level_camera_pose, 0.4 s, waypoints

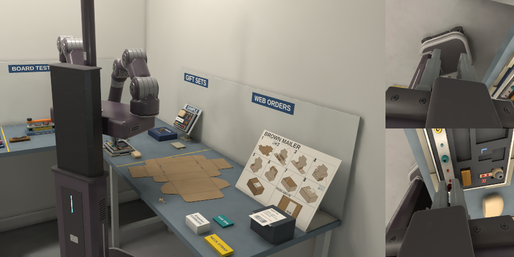R -410 676 1862, 1 100 0, 85 0 52, 8. L -649 645 1872, 0 100 0, 85 0 52, 30. Base. Camera 742, 1 29 96, 100 -4 0
R397669715501600500585500552008 L338661718500600500585500552030 B500500500

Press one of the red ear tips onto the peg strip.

R397673716501600500585500552006
